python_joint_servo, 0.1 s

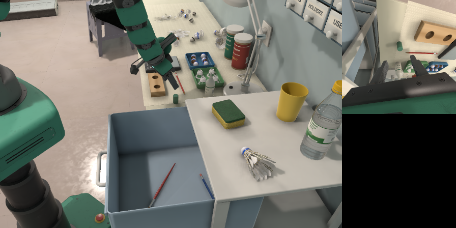R joints 22 14 4 31 12 -5 -19, 544 -215 865, 41 -16 -90, 36 93 0, 60. Torso joints 380. Camera -160 -747 1434, 62 46 -64, 60 -80 -1
arm.servo_j([0.377, 0.245, 0.070, 0.547, 0.209, -0.083, -0.340])
arm.gripper.move(0.060)
torso.move(0.380)

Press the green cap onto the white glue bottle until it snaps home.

arm.servo_j([0.356, 0.249, 0.073, 0.551, 0.221, -0.097, -0.330])
